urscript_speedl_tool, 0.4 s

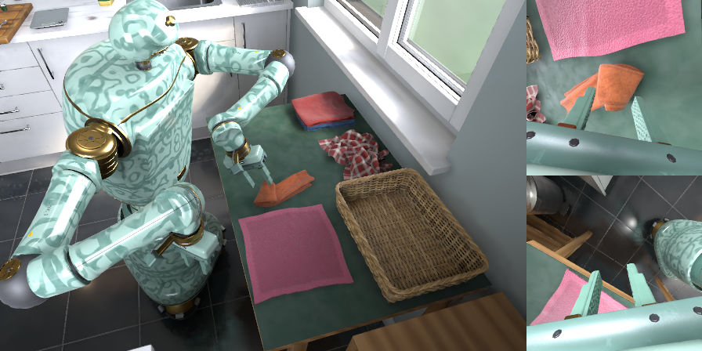R -160 707 398, 1 100 -1, -89 1 46, 36. L -22 767 703, 42 90 -8, -88 43 19, 51. Base. Camera 840, -1 72 69, 100 2 0

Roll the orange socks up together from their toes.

speedl(in_tool([0.000, 0.000, 0.000, 0.00, 0.00, 0.00]), a=5) # right
rq_move(172) # right
speedl(in_tool([-0.011, 0.043, 0.082, 0.00, 0.00, 0.00]), a=5) # left
rq_move(136) # left
set_base([0.000, 0.000, 0.000])
